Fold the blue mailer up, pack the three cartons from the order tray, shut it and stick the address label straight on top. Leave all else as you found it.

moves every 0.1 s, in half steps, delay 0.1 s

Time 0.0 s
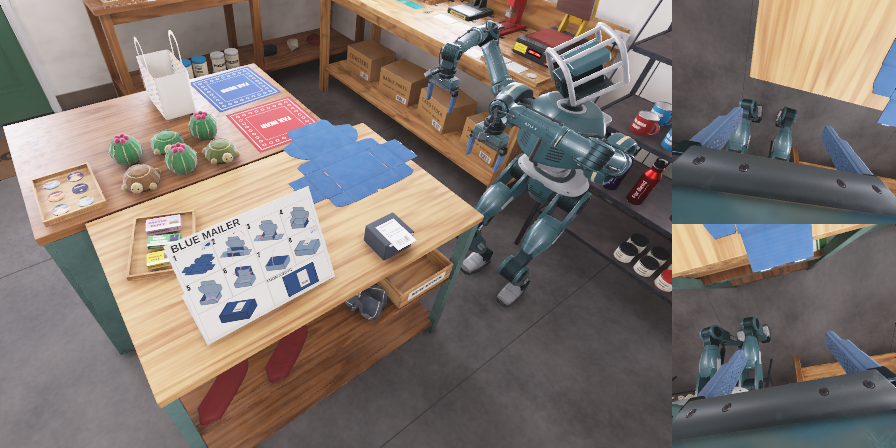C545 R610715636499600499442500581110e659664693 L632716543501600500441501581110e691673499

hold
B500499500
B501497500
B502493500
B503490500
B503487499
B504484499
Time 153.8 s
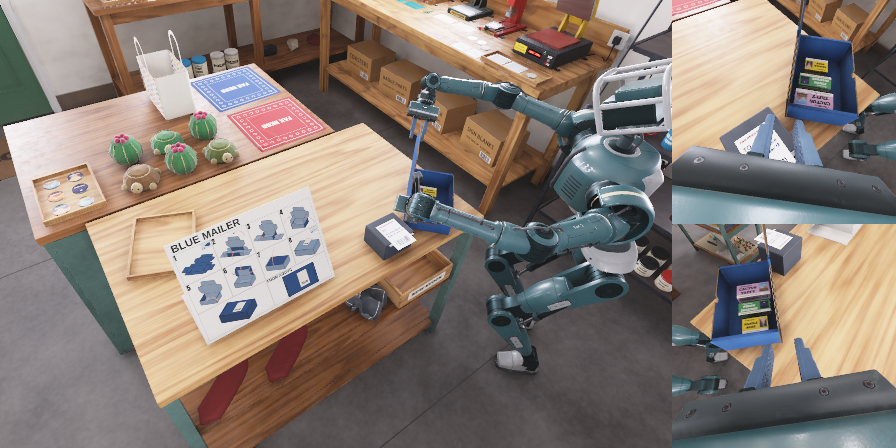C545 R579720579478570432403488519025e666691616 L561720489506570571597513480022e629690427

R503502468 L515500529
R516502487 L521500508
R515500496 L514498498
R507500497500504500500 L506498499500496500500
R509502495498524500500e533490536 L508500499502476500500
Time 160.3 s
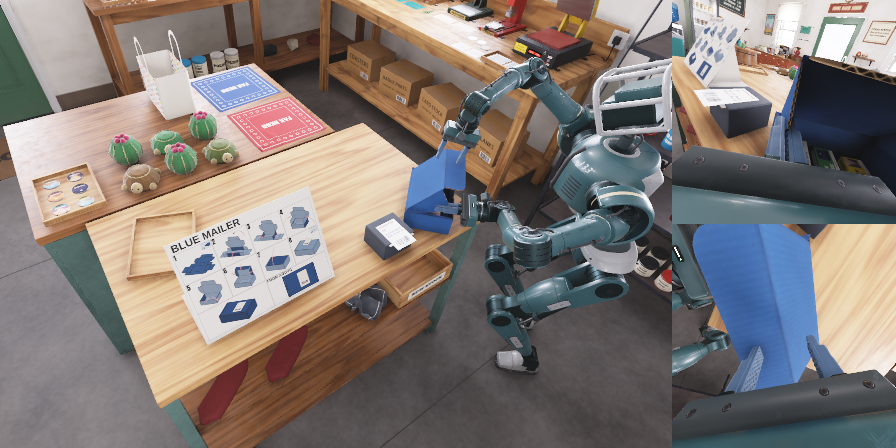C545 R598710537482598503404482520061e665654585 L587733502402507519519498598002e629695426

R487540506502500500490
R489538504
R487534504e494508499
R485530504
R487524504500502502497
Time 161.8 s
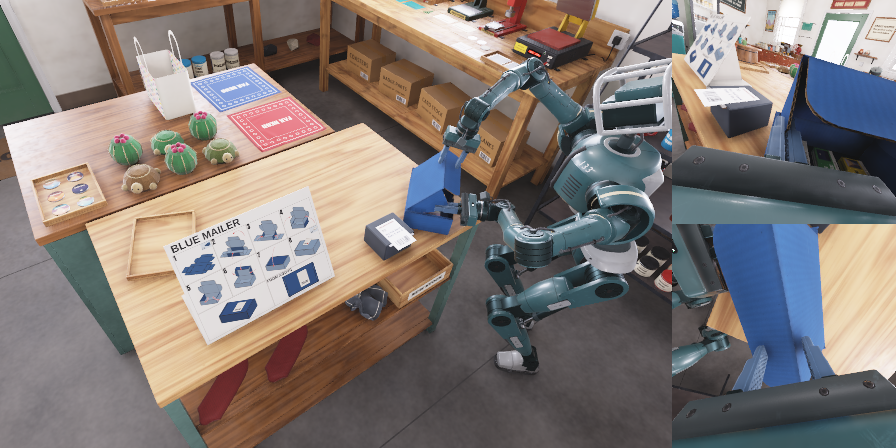C545 R600714537482598504404482519049e665654587 L587732502402509518518498598002e629694426

hold
hold
L500500500500498500520
hold
hold
hold
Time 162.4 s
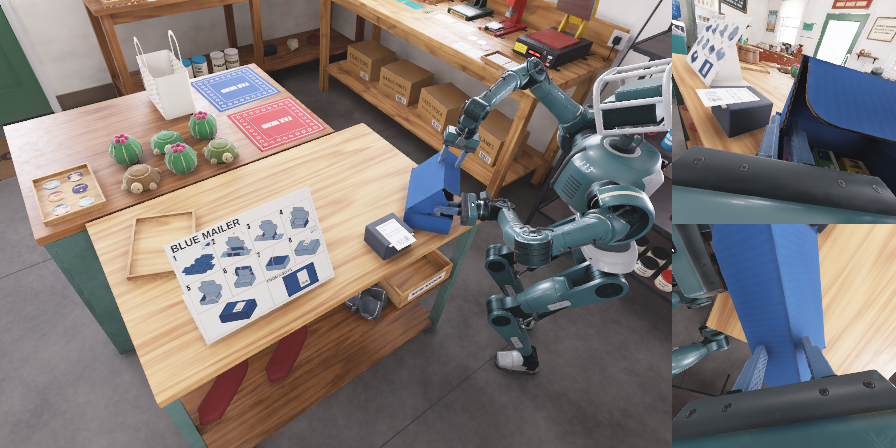C545 R600714537482598504404482519049e665655587 L587732502402509518517498598018e629695426

hold
hold
L521502495500502500500
L560506490500504500500
L566506481502504500500e508522477
L533506471e518522463
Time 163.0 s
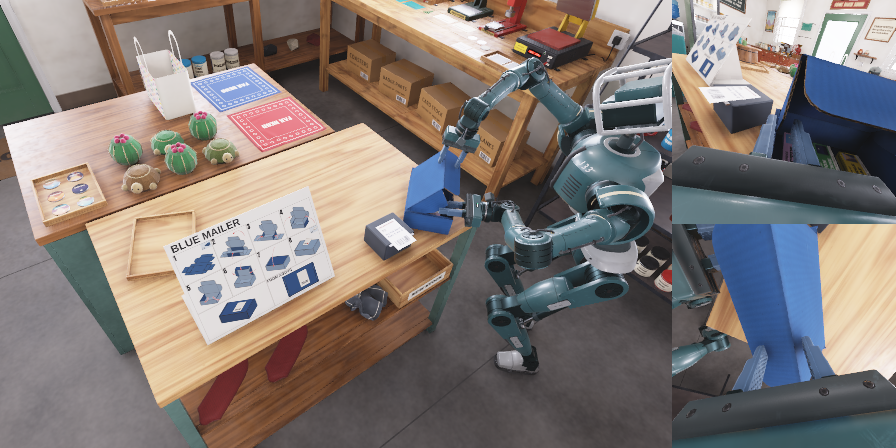C545 R600714537482598504404482519049e665655587 L593733501402509519519498598022e630696425

R506506499501502504500e508490501 L491502454499502496540e535498437
R514512498502504511500e515480507 L464494435496506487540e563470403
R520518499502504514500e518480511 L446486434496512475540e583452392
R516520499504502515500 L433482452495518459540
R512518498504502513500 L432480472494522450537
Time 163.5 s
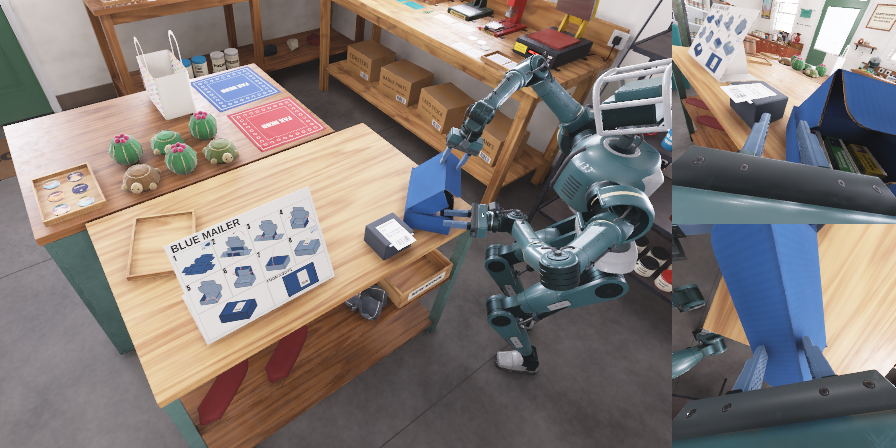C545 R602716537476597505405475521049e667652588 L590732488405519524524497597043e642693406

L441480486497522455500
R502504500500500502500 L448484493499518459500
L453490500497516459500
L457494513495510459500
L460498524493504458500e460448558
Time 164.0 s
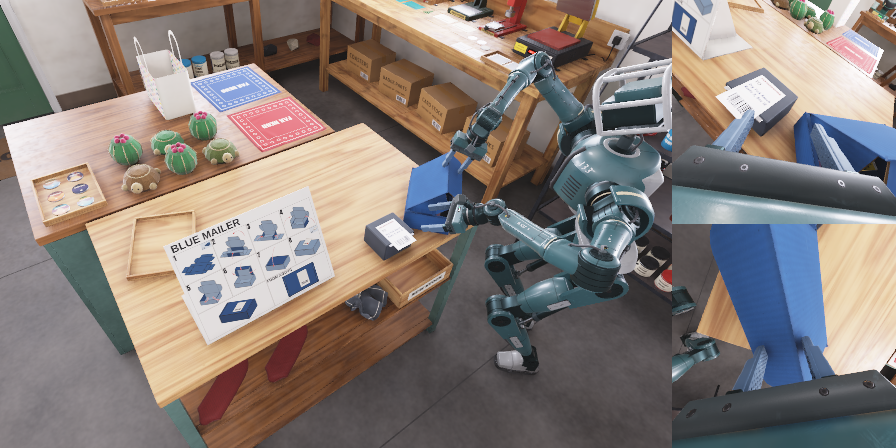C545 R604718536469595507407469521049e669650588 L574728484426556538538488592080e651679400

L459506540489502456500e443474574
L461518564486500447500e426486603
L468524580485500443500
L477522579486500447500
L479520567487498453500
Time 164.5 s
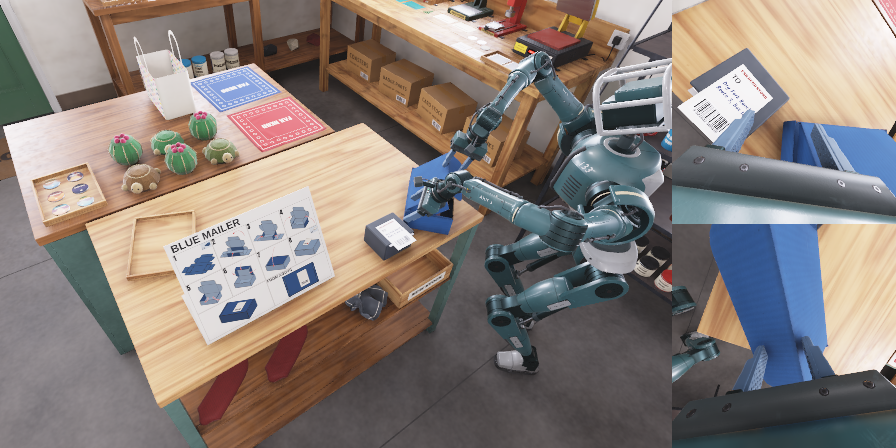C545 R604718536470595507407469521049e669650588 L564729495455583533533482592080e635672424

L486520575492498460500
L499524593501500470500
L510530601506500477500
L515534596505500481500e493538602
L517542578503500482500e501536589
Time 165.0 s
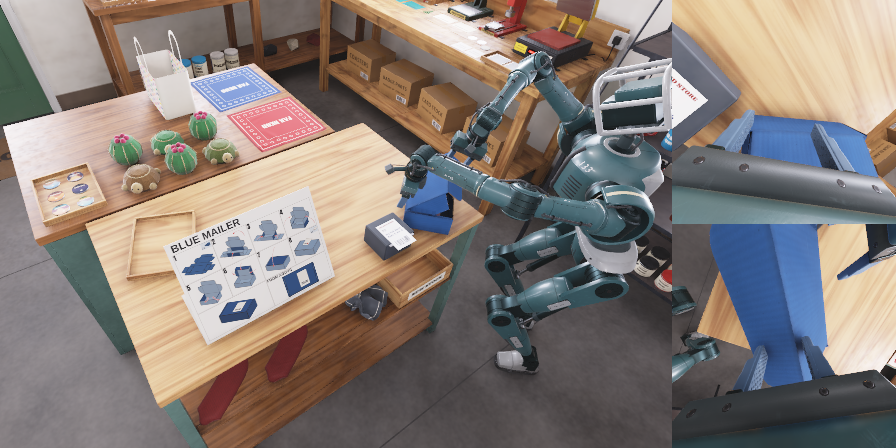C545 R604718536470595507407469521049e669650588 L562736520492596528526475593080e625681457

L516550549498500486500
L512544524497500491500
L505522509499500496500
L500504502
hold
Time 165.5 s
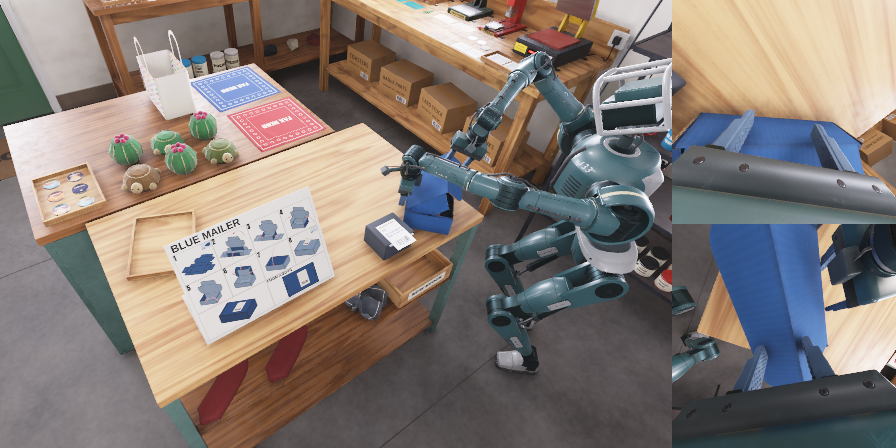C545 R604718536470595507407469521049e669650588 L566746533503596528523472593080e625689473

hold
R493508503 L509500497
R487516504 L517500495
R485526504501500506500 L513500496
R488532502502500512500
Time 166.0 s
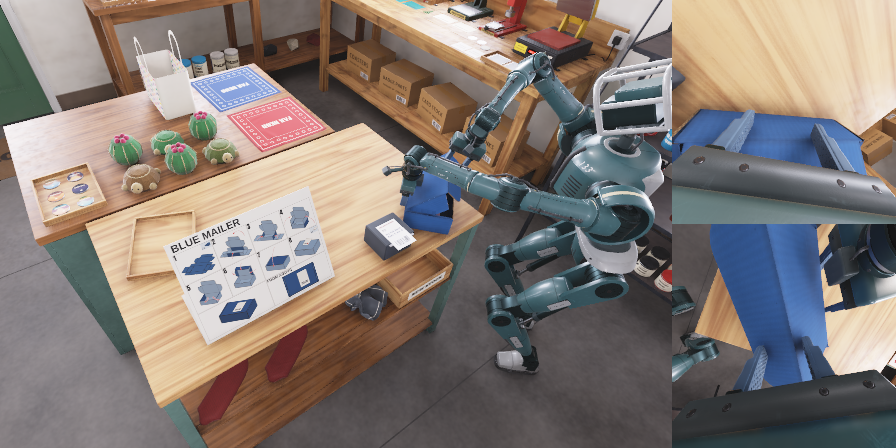C545 R603720537470595507407469521049e668651588 L568746532502596528523472593079e625688470

R491538503505500519500
R493542503506500525500
R500542502507500530497e508480475
R504542501507500532500e510478465
R508540501507502532496e501492470
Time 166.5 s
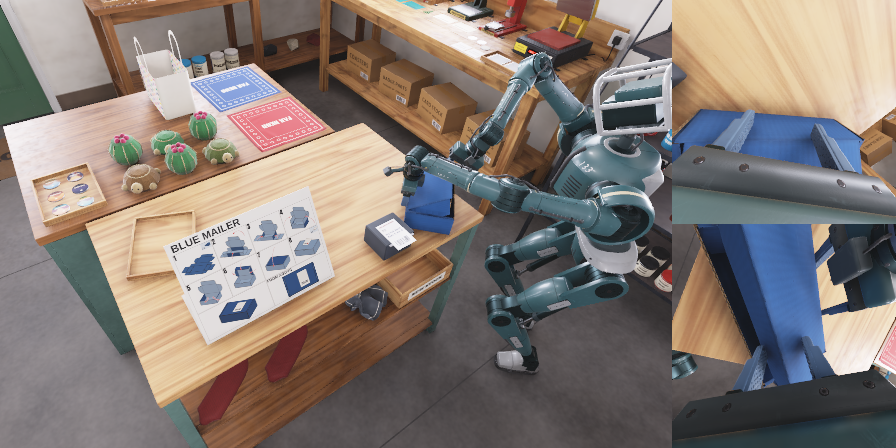C545 R601729537452587511415451519049e669649586 L568746532502596528522472593079e624688469

R508536501506502525500e488508484
R506518501499500496500
R504502499493500468510
R507498497491500458500
R511502496490500462516
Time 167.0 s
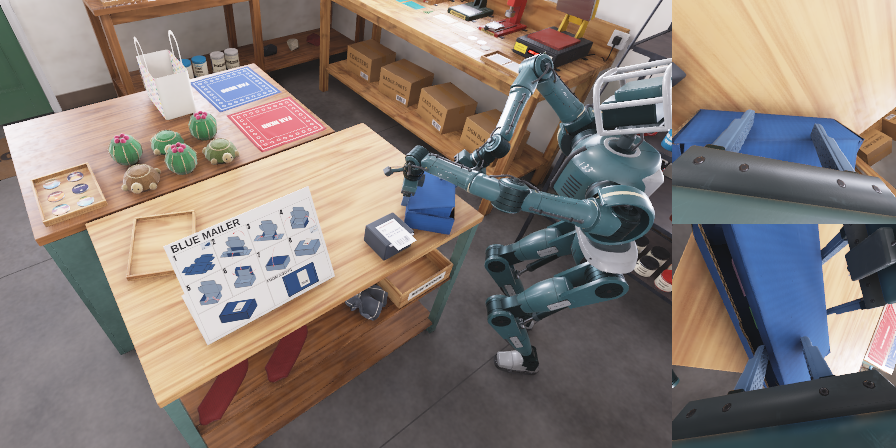C545 R603734537447584512418446518050e668650585 L569746532503596528522472593079e624687469

R513510496492500474500
R515516496496500485500
R513526496499500496500
R509530497501500504500e498498489
R506532499501500508500e498496486
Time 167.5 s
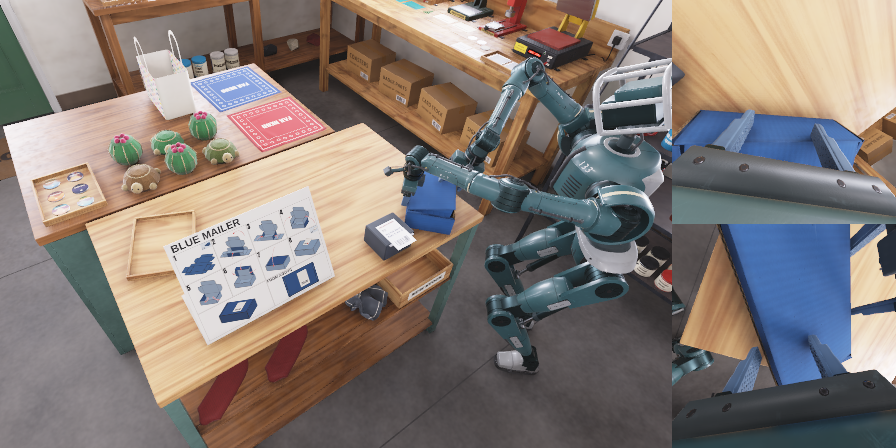C545 R606737536465593508409464521066e665655588 L569746532503596528523472593080e624688469

R504530499501500508500
R502528498501500504500
R502524498 L500500500
R502514500
R502510500
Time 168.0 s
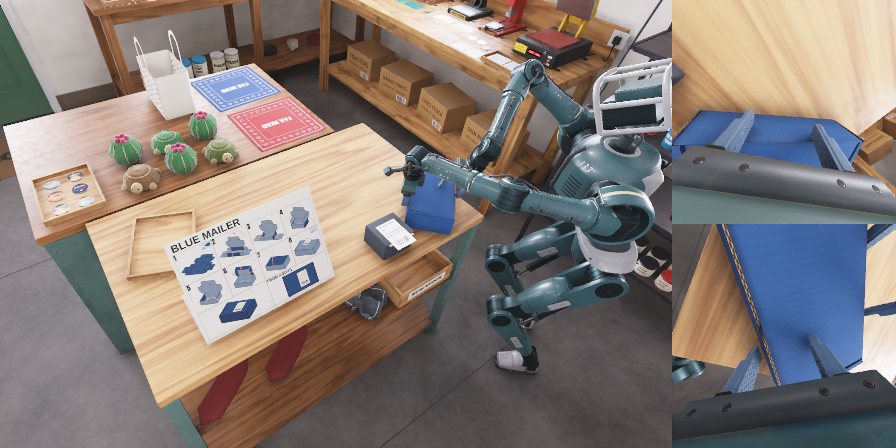C545 R607744536459591509411458520066e664655585 L569746532503596528523472593080e624688469

hold
hold
R514496500498500489500 L496472501501500504500
R524482504496500485462 L494446499504504513460
R523470510496500485500 L501440484495524532460
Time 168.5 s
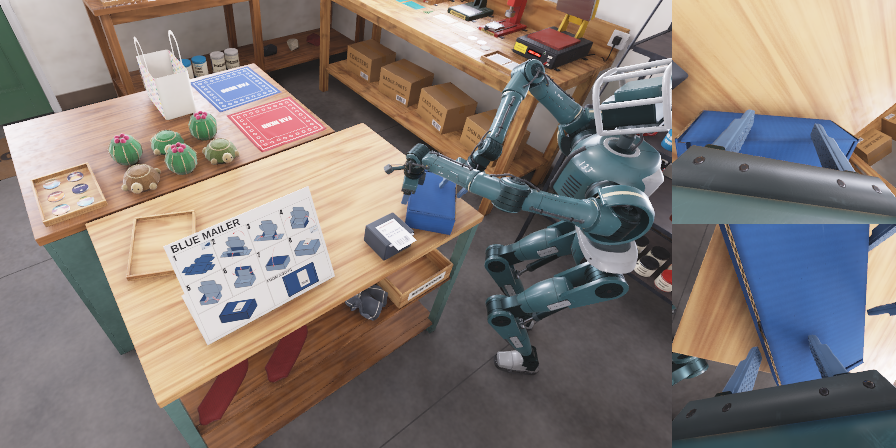C545 R608744536462592508410461521066e664655586 L568742532500596529524472593080e625686468

R512464514496498485500 L508450467484544548460e513430431
R497472520496498485500 L516464452483552554463e518432414
R484480526498500488500 L522478443487554553500e525446397
R475482528498500488500 L525484437492552549500
R473482528498500488500 L527486438499548544500
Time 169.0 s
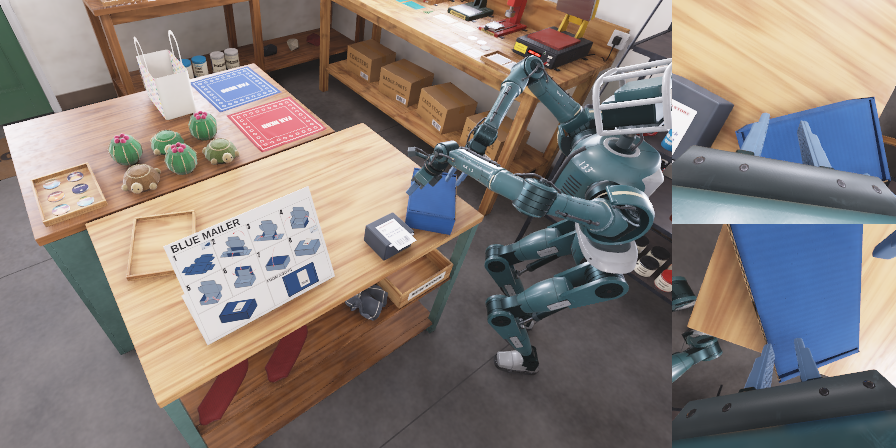C545 R608736541474596506406474521029e667656593 L571732521468591525566502575036e628670448

R473484528498500489500 L526486439505542541500
R473484526498500489500 L524486439510538540500
R475484526498500489500e494510501 L524484439514534539500
R475484528498500489500 L523486437518528537500
R473484528498500489500 L517488436518522537500
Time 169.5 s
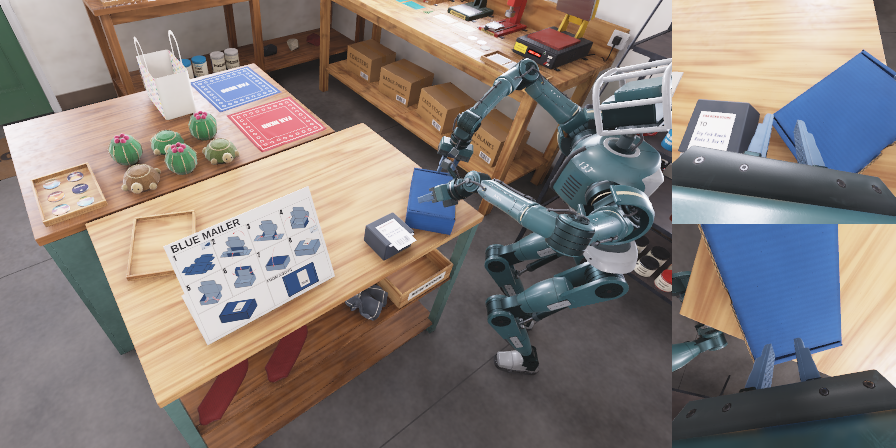C545 R602732548484599503404484521029e665660596 L577728505450574545582525551030e639671416

R473484528498500488500 L511492435518518537500
R473484530498500488500 L505496434516516537500
R473484528498500489500 L499498431512512538500
R473484528498500489500 L493500432505510541500
R475486526500500490500 L489502433501510541500
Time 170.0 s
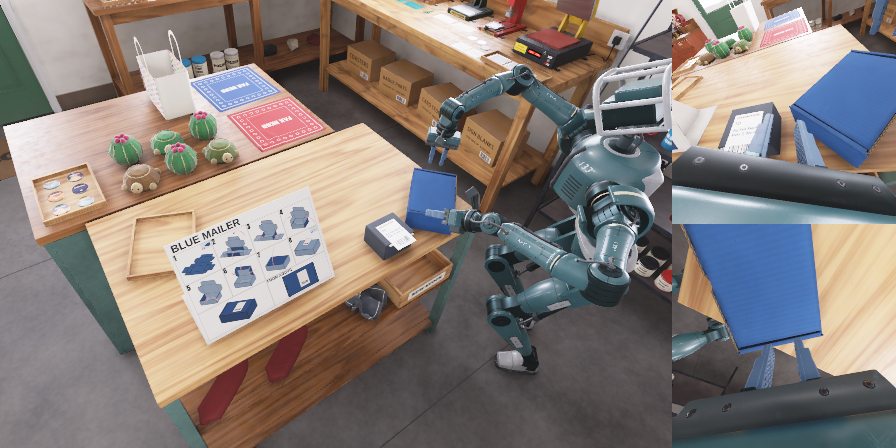C545 R595727557496600500402496522029e662665595 L579726486436542564576550542030e657687393

R485490516499500494500 L485506435495510542500
L483508434489510543500
R500500500 L485508435481512543500
L483506434474516544500
L483504434470516544500
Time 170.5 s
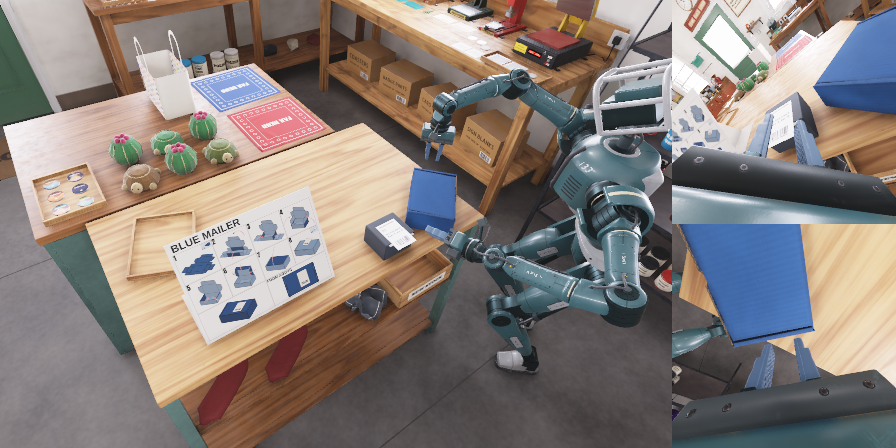C545 R592725560500600500402500522029e660667593 L575728468431522569553580527030e669696385

L482510438467518541500
L475520457459524538500e485502504
Re501494496 L464530482454530533500e461498518
L463538514460528522500
L468536533470522511500
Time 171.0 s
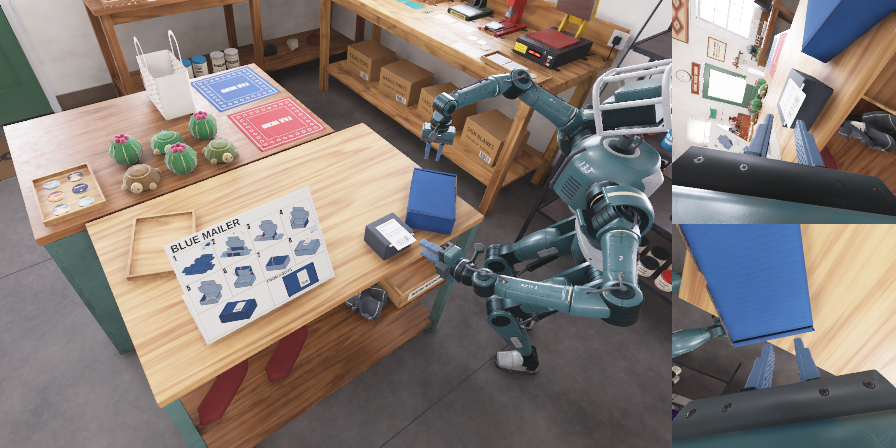C545 R592725560500600500402500522029e660667593 L568733457440525576523596486030e668696386

L481520527483512505500
L492506509
L500500500500500500500
hold
L497502506502500500500
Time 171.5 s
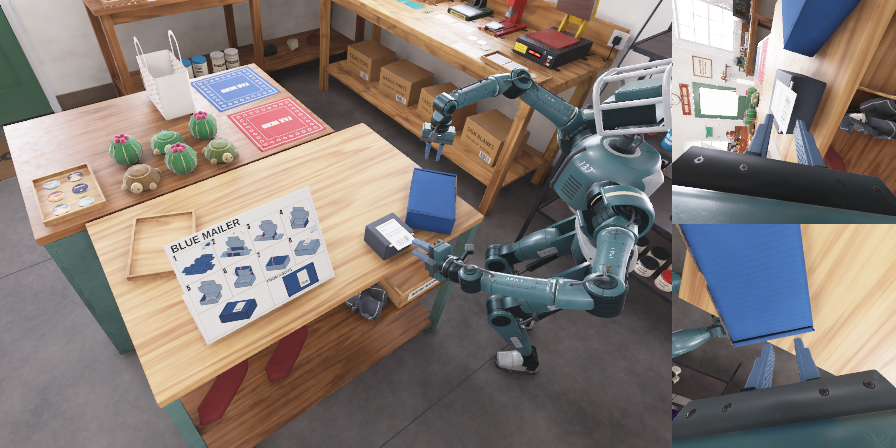C545 R592725560500600500402500522029e660666593 L564736461445531578518595475030e659694391

L487516520513500508500
L474530534524500516500e464542524
L469526537518500513500e463540528
L472506534
L487500520
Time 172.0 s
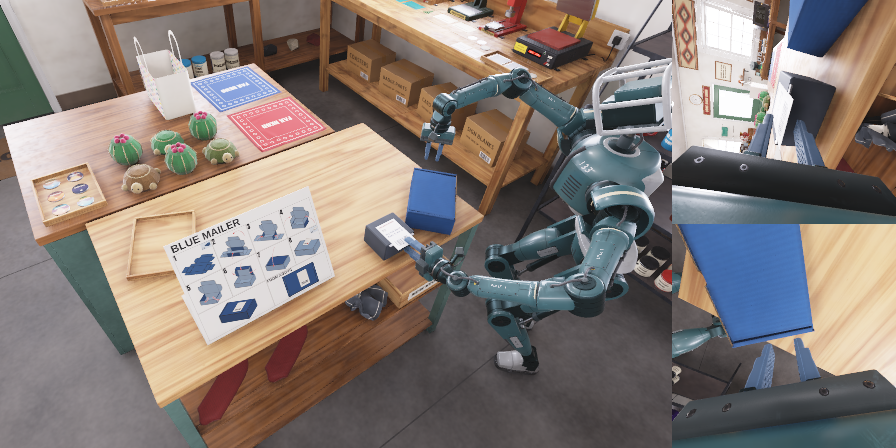C545 R592725560500600500402500522029e660666593 L559741469444517581510598486030e653701395

L495500507500498500500
hold
L500498498500500500470
hold
L500500500
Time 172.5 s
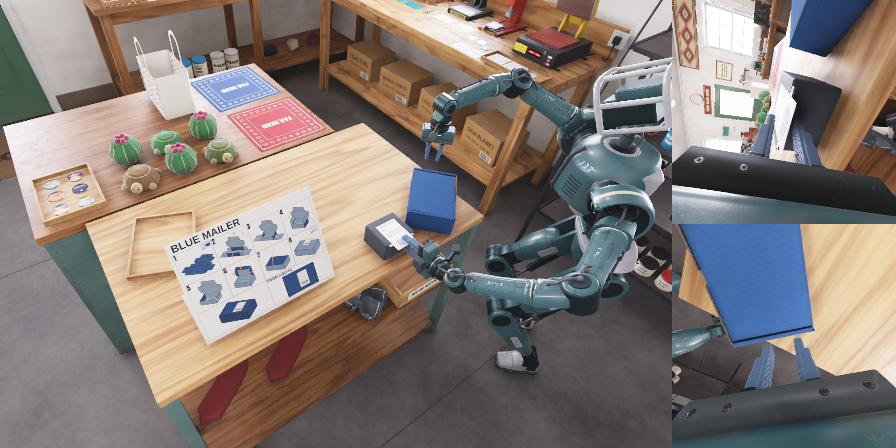C545 R592725560500600500402500522029e660666593 L558741470443517581510599486021e651702396

hold
hold
hold
hold
hold
L502498498
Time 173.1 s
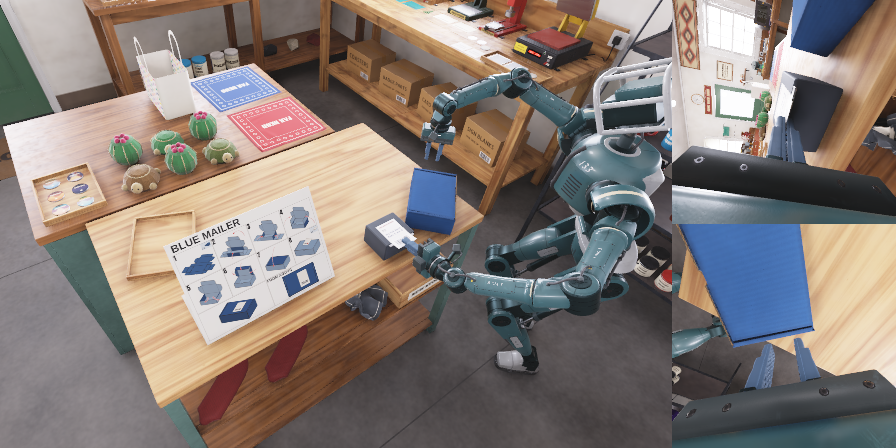C545 R592725560500600500402500522029e660666593 L558740470443517581509599486000e651702396

L502492498
L502486498
L504474499
L512450502502494502500
L524424514504486503500
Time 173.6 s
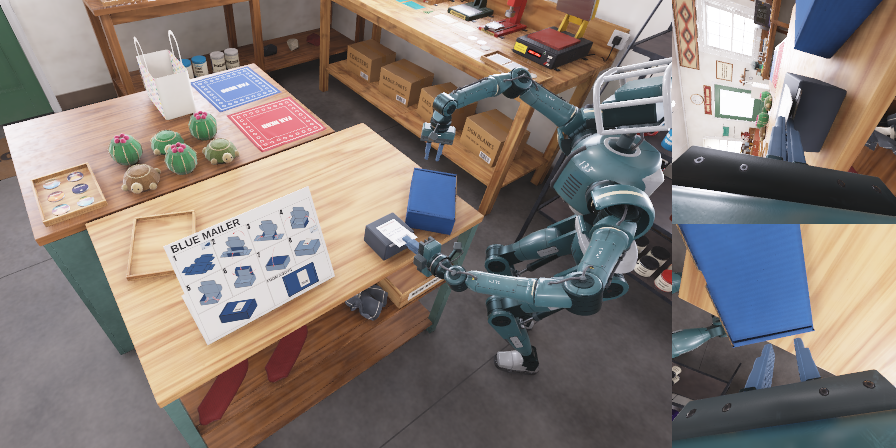C545 R592725560500600500402500522029e660666593 L558738470443517581510598486000e652700396

L551434535496480497500
L576462553489476490500
L587480563488476486500
L586486569486476486500
L579492576486476486500
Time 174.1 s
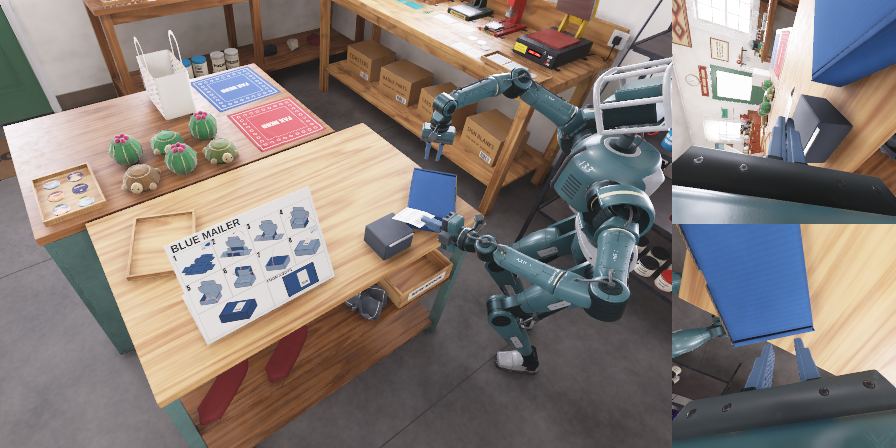C545 R592725560500600500402500522029e660666593 L574724480431524568518597483000e662696389

L571496585488476484500
L560502591492476487500
L551506598494474489500e393482598
L544508599495470491500
L540508600497466495500
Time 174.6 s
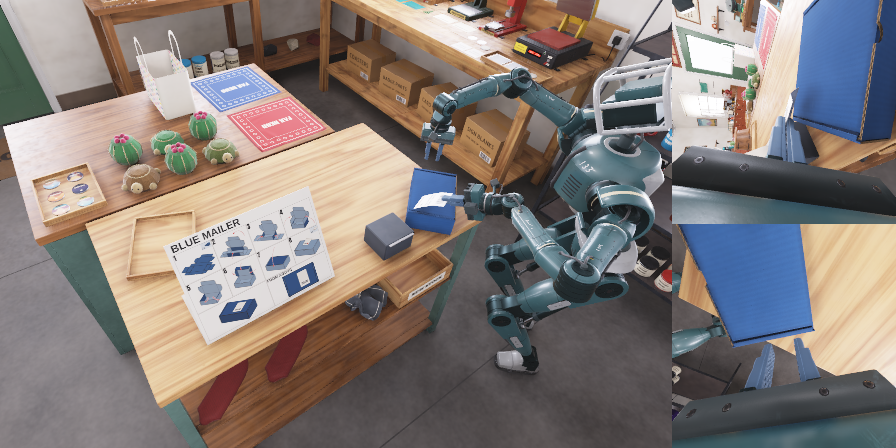C545 R592725560500600500402500522029e660666593 L592724504421539548534592480000e644693403

L538510600500462500500
L537508593501460504500
L527504559499472504500
R500500500 L513500522
L500500500500498502500
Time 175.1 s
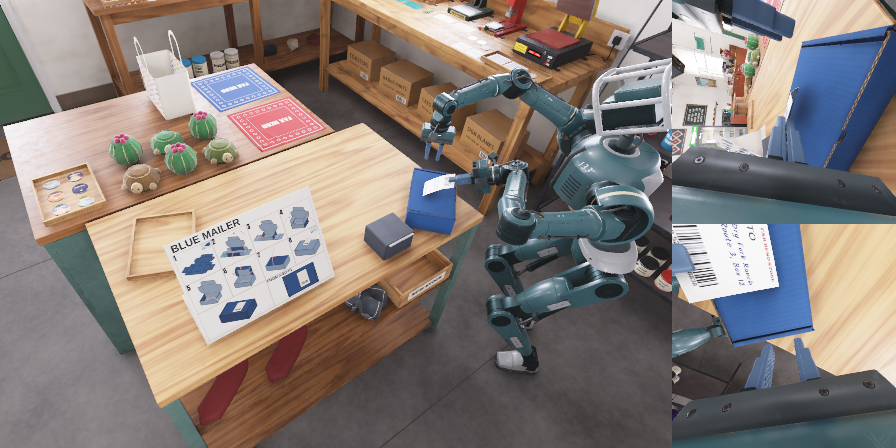C545 R592726560500600500402500522029e660667593 L602725528411539521538592491000e624694447

hold
hold
R495510469 L485512504
R490520436 L473526504
R489526421 L486544500
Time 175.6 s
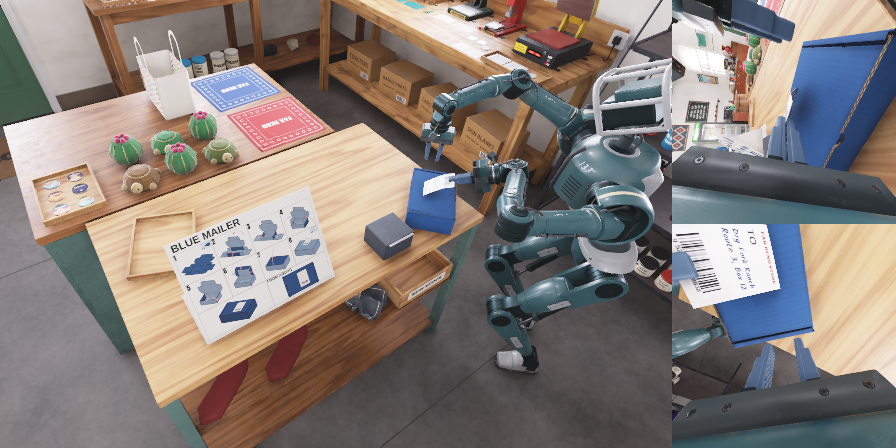C545 R592726558500600499402500522029e659667591 L601726528410539520538592491000e623695448

R490524425e479514442 L511554498
R490530427 L516550499
R489536433 L509538497
R489544445 L502522498
R492542460
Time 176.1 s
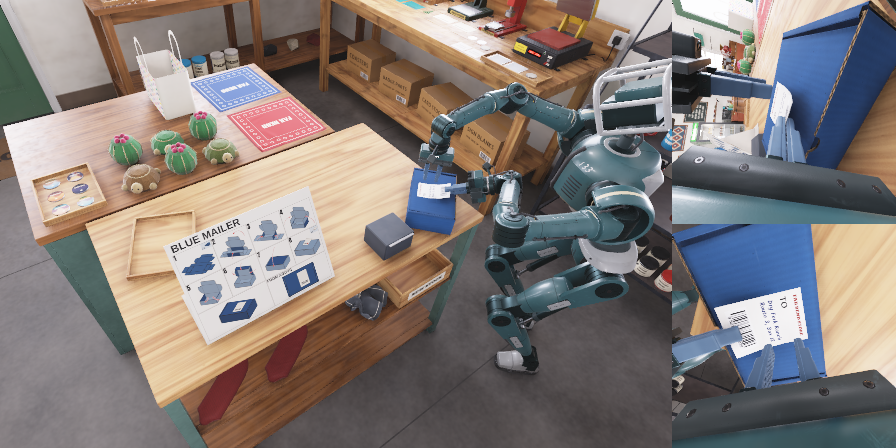C545 R589734537500600500402500522029e653673576 L601738528410539520538592491000e623702448

R495534479
R497522493 L500498500500500500513
R498514500 L500494500
L506492499
L532494493
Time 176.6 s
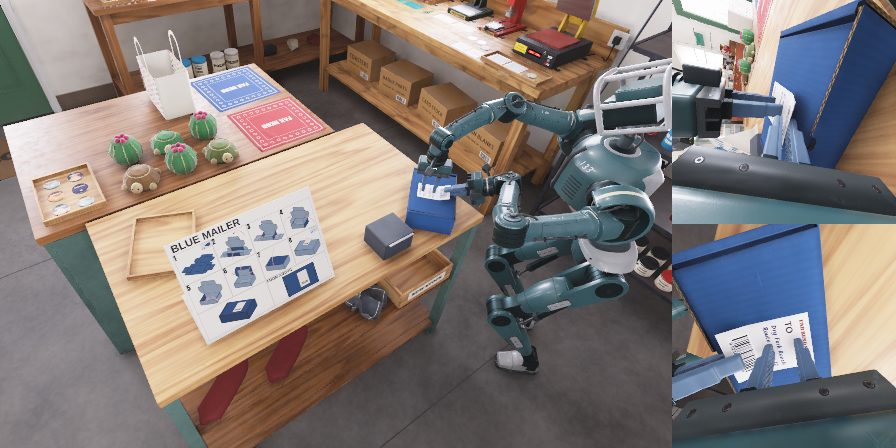C545 R588740532500600500402500522028e652678571 L601738528410538520537592492011e623702448

R500512500 L561492488499500494517
R511498498 L572484484496500475500
R523486494e508472513 L569480485490500460500
R542486491 L546482489493500470500
R554496491 L519492497
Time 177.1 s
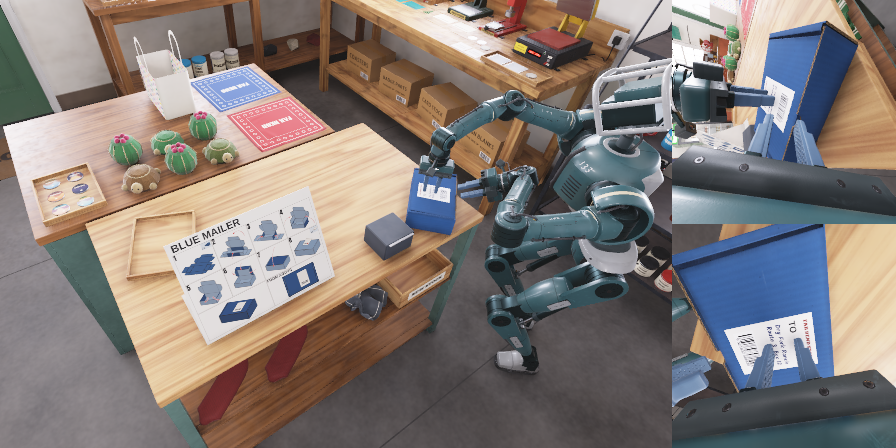C545 R590739531500600500402500522029e652675573 L615735524417553519552585488030e623701449

R539516494 L502500500
R517526497
R504522499
R502514498500500498500
hold
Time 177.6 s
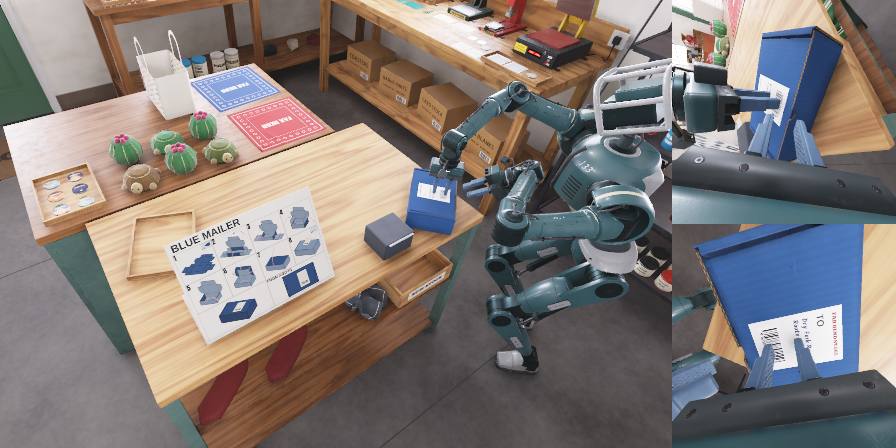C545 R597741530498600500402499522029e654671578 L618734524420557518555582488030e623701450

hold
R507472521499500496511e510482516
R514434547e524458538 L498496498
R523430581e535454571 L502474490e500474490
R531454605500500500500e542466590 L503454480e503440480
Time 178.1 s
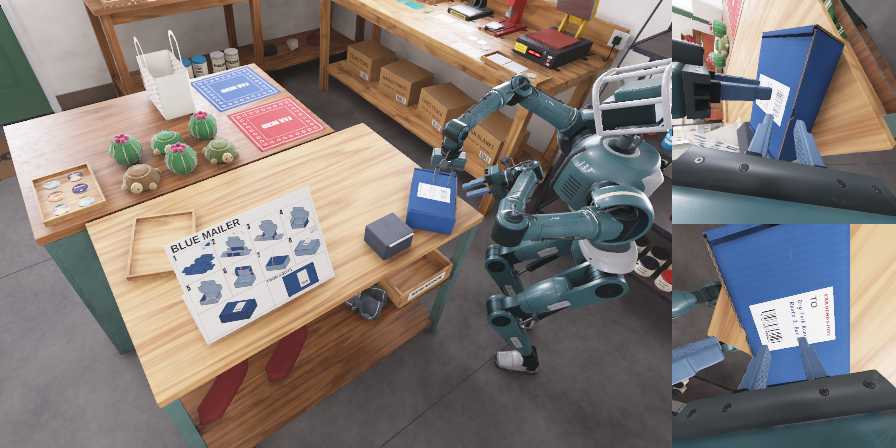C545 R599732536500600500402500522040e657667582 L617733524420557518556582487030e623701449

R533470619e549474597 L502448476e506420475
R532476611e550482587 L502450478e511432473
R521486568 L500468486
hold
R498500500 L498500498
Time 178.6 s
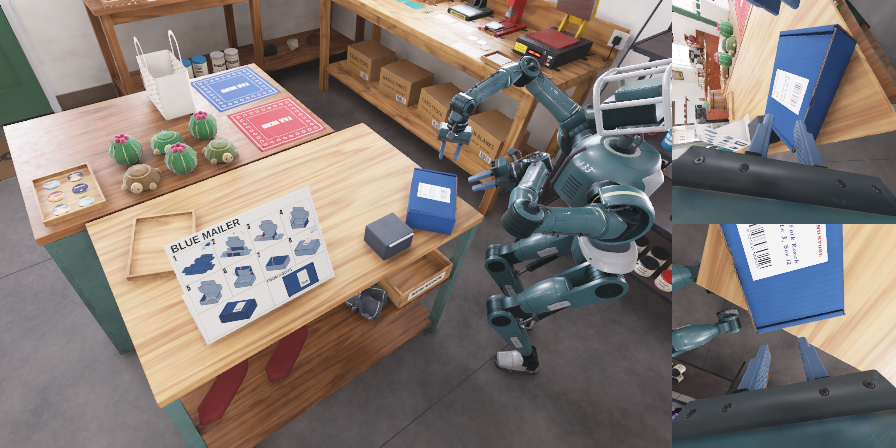C545 R607725561500600500402500522040e669661604 L618722519420557518555582488030e625686444

hold
hold
R500500500
hold
hold
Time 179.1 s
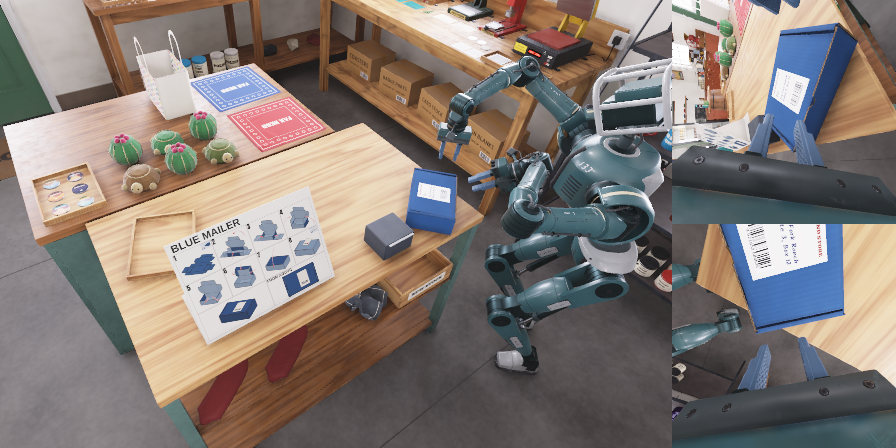C545 R607725561500600500402500522040e668661603 L618722519420557518556582488030e625686444

hold
hold
hold
hold
hold
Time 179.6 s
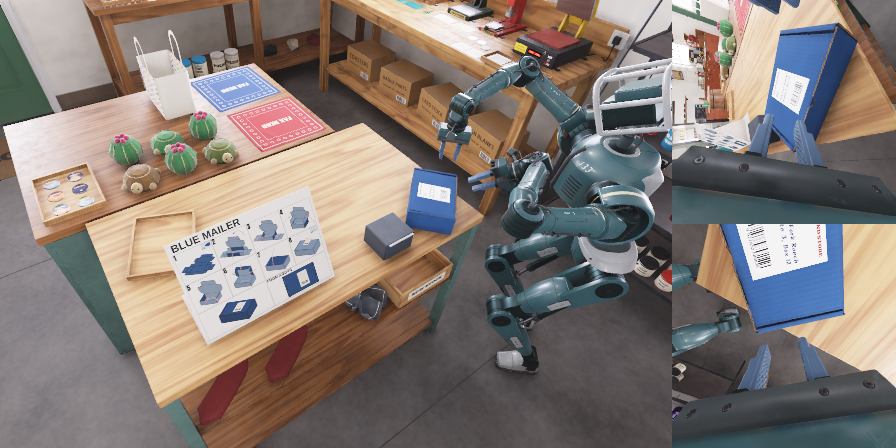C545 R607725561500600500402500522040e668661603 L618722519420557518556582488030e625686444

done
